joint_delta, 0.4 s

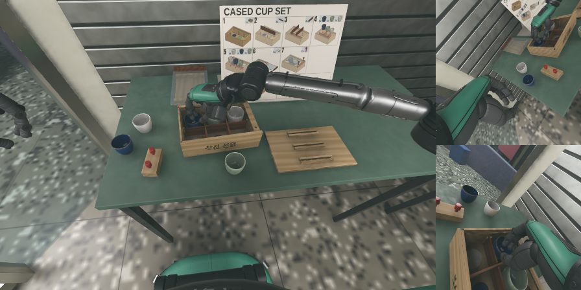R joints 84 42 -88 103 66 -35 15, 537 5 868, 13 18 -98, 58 78 22, 12, tips 15 33 124, 23 60 125, 6 60 126, -10 40 65, -21 39 59. L joints 106 107 -83 133 97 -65 2, 384 332 1002, -1 0 -100, -91 42 1, 12, tips 15 -33 124, 24 -60 125, 6 -60 126, -10 -41 66, -21 -39 59. Torso joints 218. Base. Camera 146 -8 1257, 58 -8 -81, -10 -99 2

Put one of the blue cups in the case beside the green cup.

R489497496492492509496499t500501500i500500500m500500500r500500501l500500501 Lt500500500i500501500m500500500r500500500l500500500 B500500500
